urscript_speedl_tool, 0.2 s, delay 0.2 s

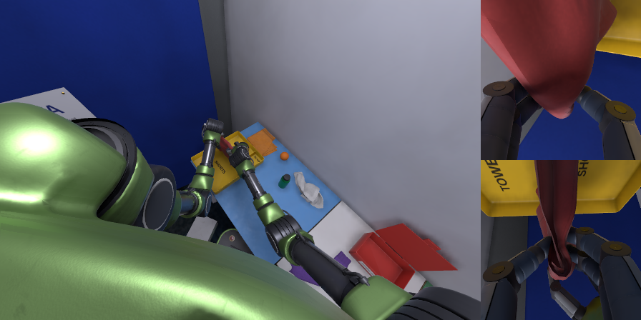R -53 779 511, -46 75 49, -73 0 -68, 2, tips 0 -13 147, 12 6 148, -12 7 148. L -136 780 612, 21 78 59, -84 45 -30, 3, tips 0 10 147, 12 -11 147, -12 -9 148. Base. Camera 1001, 0 87 49, 100 0 0

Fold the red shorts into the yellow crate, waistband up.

speedl(in_tool([0.067, 0.000, 0.074, 0.00, 0.00, 0.00]), a=5) # right
rq_move(255) # right
set_thumb([0.000, 0.000, 0.000]) # right
set_index([0.000, 0.000, 0.000]) # right
set_middle([0.000, 0.000, 0.000]) # right
speedl(in_tool([0.044, 0.046, 0.079, 0.00, 0.00, 0.00]), a=5) # left
rq_move(255) # left
set_thumb([0.000, 0.000, 0.000]) # left
set_index([0.000, 0.000, 0.000]) # left
set_middle([0.000, 0.000, 0.000]) # left
set_base([0.000, 0.000, 0.00])
